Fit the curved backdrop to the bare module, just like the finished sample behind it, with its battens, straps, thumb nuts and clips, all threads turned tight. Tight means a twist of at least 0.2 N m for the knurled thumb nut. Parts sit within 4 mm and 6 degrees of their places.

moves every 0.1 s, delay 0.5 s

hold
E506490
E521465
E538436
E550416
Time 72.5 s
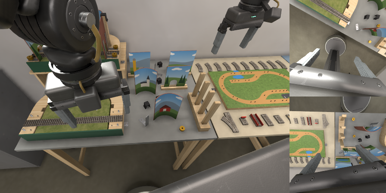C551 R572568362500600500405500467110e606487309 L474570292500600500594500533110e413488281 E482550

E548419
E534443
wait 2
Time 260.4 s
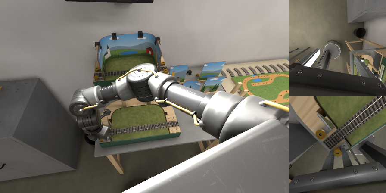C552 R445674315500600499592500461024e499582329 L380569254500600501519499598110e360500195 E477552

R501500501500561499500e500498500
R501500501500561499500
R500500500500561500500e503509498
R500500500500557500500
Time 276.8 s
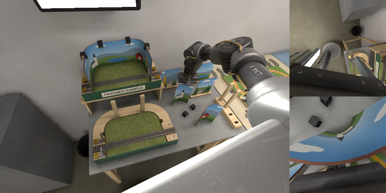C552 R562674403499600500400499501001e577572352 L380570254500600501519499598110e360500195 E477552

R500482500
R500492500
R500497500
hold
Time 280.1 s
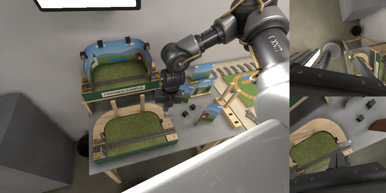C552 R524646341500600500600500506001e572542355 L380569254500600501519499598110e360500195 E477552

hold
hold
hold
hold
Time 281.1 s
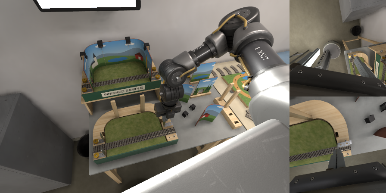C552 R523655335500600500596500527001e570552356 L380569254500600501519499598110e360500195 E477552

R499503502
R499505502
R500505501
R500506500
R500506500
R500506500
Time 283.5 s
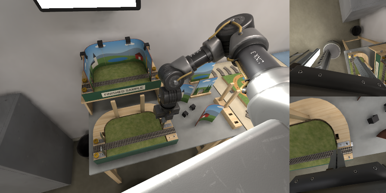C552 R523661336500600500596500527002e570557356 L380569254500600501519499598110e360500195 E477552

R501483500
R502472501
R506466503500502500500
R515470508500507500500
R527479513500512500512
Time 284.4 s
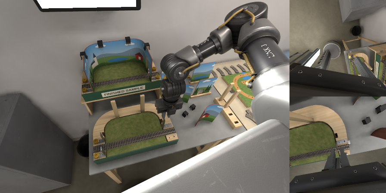C552 R525649337500600500597500525016e573549356 L381570254500600501519499598110e360500195 E477552

R559494529500527500500
R557494529500526499500
R557494530500526499500
R558495530500527499500e530500475
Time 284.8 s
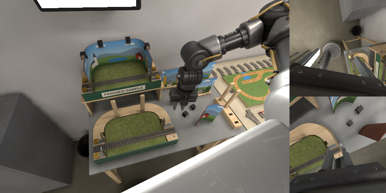C552 R542644346499600499600501497028e592543350 L380569254500600501519499598110e360500195 E477552

R558495529501527499500e523500479
R558494530501527499500e519501482
R558494530500526500500e512502488
R557495529500526500500e505502494
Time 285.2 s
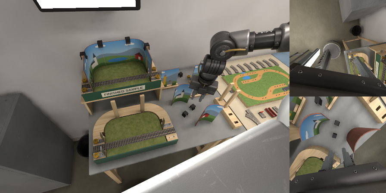C552 R566641359499600499591500459028e614544338 L380569254500600501519499598110e360500195 E477552

R553495527500525499500
R547496525500522499500
R540498521500518499500
R531501517501514499500
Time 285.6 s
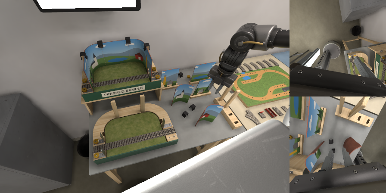C552 R591639372499600500569500427028e624544329 L380570254500600501519499598110e360500195 E477552

R521504512501510499500
R513505508501506499500
R506504504500503499500
hold
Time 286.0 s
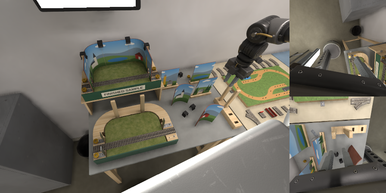C552 R612637383499600499540500408028e626545328 L380569254500600501519499598110e360500195 E477552

hold
hold
hold
hold
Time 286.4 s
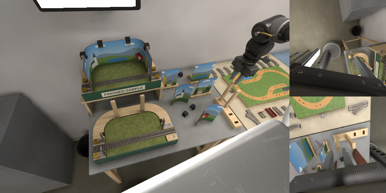C552 R621639387499600500527500404028e623546330 L380569254500600501519499598110e360500195 E477552

hold
R499500499
hold
hold
R500500500
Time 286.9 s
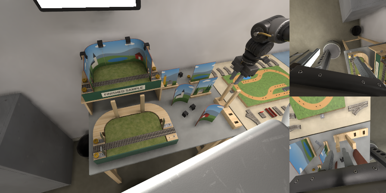C552 R621639388500600500527500404028e623547331 L380569254500600501519499598110e360500195 E477552

hold
R501504500
R501510500
R501517500
R501522500e497514503
R500522500
R500519500
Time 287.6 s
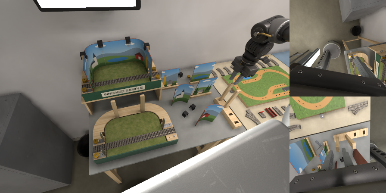C552 R620639387500600500527500404028e623547331 L380569254500600501519499598110e360500195 E477552

R500513500
hold
hold
hold
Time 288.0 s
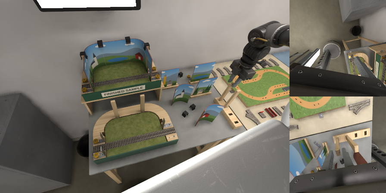C552 R621645387500600500527500404028e622550332 L380569254500600501519499598110e360500195 E477552

R500500500500501500472
R500500500
hold
hold
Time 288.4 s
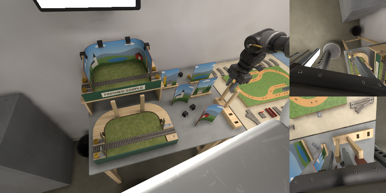C552 R621651387500600500527500404028e621553333 L380569254500600501519499598110e360500195 E477552

hold
hold
R500497500
R500491500
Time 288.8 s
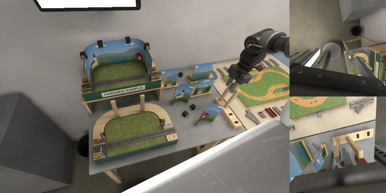C552 R621651387500600500526500404022e621553333 L380569254500600501519499598110e360500195 E477552

R500482500
R499472500
R499465499
R500463499
R500469499
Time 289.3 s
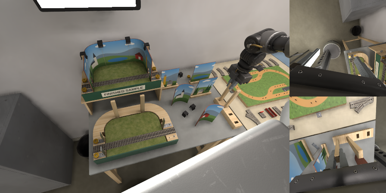C552 R621651387500600500526500404012e621553333 L380569254500600501519499598110e360500195 E477552

R500478500
R500487500
hold
R500499500
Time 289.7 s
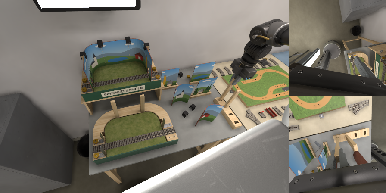C552 R621640387500600500526500404012e623549330 L380569254500600501519499598110e360500195 E477552

hold
hold
R493500498500498500500
R485500495500496500500
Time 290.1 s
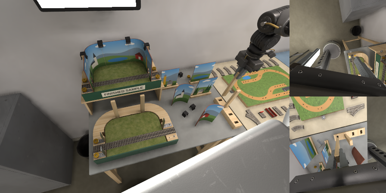C552 R621630387500600500526500404012e625545329 L380569254500600501519499598110e360500195 E477552

R474500491500493500500
R464500487500491500500
R453499484500488501500e500496499
R444499481500486501500
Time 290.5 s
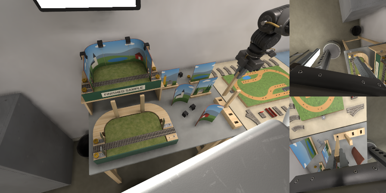C552 R621630387500600500527500404012e624545329 L380569254500600501519499598110e360500195 E477552

R440499480500485500500
R440500479499485500500
R440500480499485501500
R440500480499485501500e479494519
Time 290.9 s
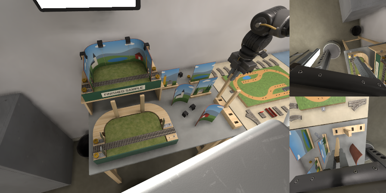C552 R608630383500600500537500407012e626545328 L380569254500600501519499598110e360500195 E477552

R440499479500485501500e472491522
R440499479500485500500e468487524
R439499479500485500500e462487526
R439499479499485500500e458488526
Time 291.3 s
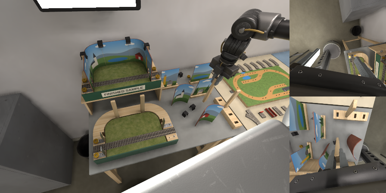C552 R584630374500600500556500417012e623544330 L380569254500600501519499598110e360500195 E477552

R440500480499485501500
R441500480500485501500
R441499480500485500500
R441499479500485500500
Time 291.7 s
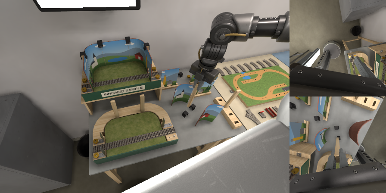C552 R559630365500600500573500431012e612540339 L380569254500600501519499598110e360500195 E477552

R441500480500485500500e440495515
R441500479500485500500e439495511
R440499479500485501500e437498506
R440499480500485501500e439500502
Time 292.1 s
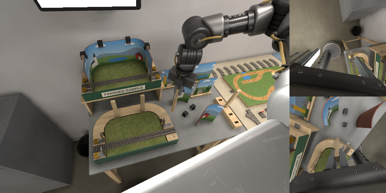C552 R534629356500600500586500449012e593537349 L380569254500600501519499598110e360500195 E477552

R441499480500485500500e438499498
R441499479500485500500e436500493
R442500480500485501500e441499489
R440500480500485501500e441500485
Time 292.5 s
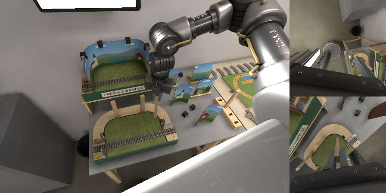C552 R510630347500600500595500469012e567536355 L381570254500600501519499598110e360500195 E477552

R440500480500485501500
R442501479500486500500
R448502482500487500500
R454502484500488501500
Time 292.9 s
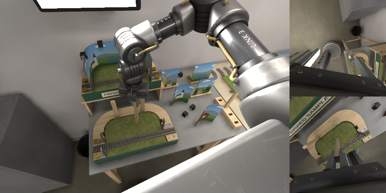C552 R485630338500600500600500490012e541535354 L380570254500600501519499598110e360500195 E477552

R461503487500490501500
R470505490501492501500
R481508493501495501500
R490509496500497500500
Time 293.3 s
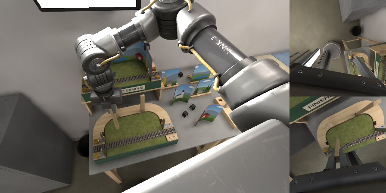C552 R460630329501600500599500512012e516536346 L381569254500600501519499598110e360500195 E477552

R496506499
hold
hold
hold
